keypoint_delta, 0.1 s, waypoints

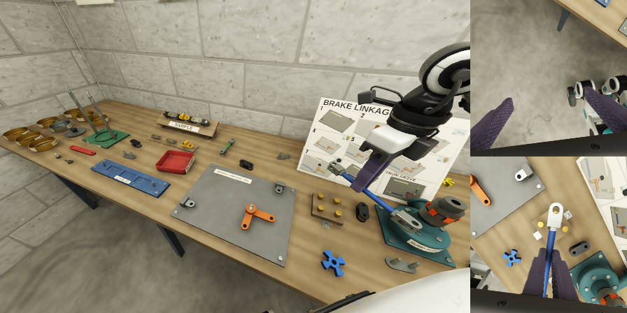R 313 309 252, 1 100 1, 91 -1 41, 11. L -443 206 62, 0 100 0, 96 0 29, 128. Base. Camera 1263, 0 65 76, 100 0 0

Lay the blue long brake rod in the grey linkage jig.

R407520498509500499486501497 L500500500500500500500501500 B500500500
